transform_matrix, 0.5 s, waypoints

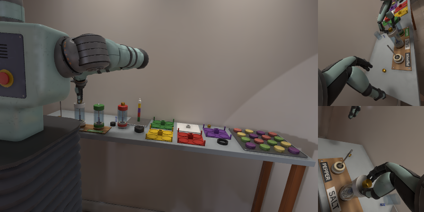R 377 0 1004, 0 0 -100, 91 42 0, 27, tips 12 19 104, 20 60 105, 5 58 105. L 369 258 1047, 0 0 -100, -76 64 0, 68, tips 13 1 104, 20 -80 106, 5 -80 105. Base. Camera -522 -515 1244, 97 9 -24, 11 -99 8
right matrix: -0.419 0.908 0.001 0.377 0.908 0.419 -0.003 0.000 -0.003 0.000 -1.000 1.004; gripper: 0.027; thumb: 0.012 0.019 0.104; index: 0.020 0.060 0.105; middle: 0.005 0.058 0.105
left matrix: -0.645 -0.764 0.002 0.369 -0.764 0.645 -0.001 0.258 0.000 -0.002 -1.000 1.047; gripper: 0.068; thumb: 0.013 0.001 0.104; index: 0.020 -0.080 0.106; middle: 0.005 -0.080 0.105
base: 0.000 0.000 0.000

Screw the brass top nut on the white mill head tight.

right matrix: -0.781 0.625 -0.004 0.377 0.625 0.781 -0.007 0.000 -0.002 -0.008 -1.000 1.005; gripper: 0.026; thumb: 0.013 0.019 0.104; index: 0.020 0.059 0.105; middle: 0.005 0.059 0.105
left matrix: -0.645 -0.765 0.002 0.369 -0.765 0.645 0.000 0.259 -0.001 -0.001 -1.000 1.046
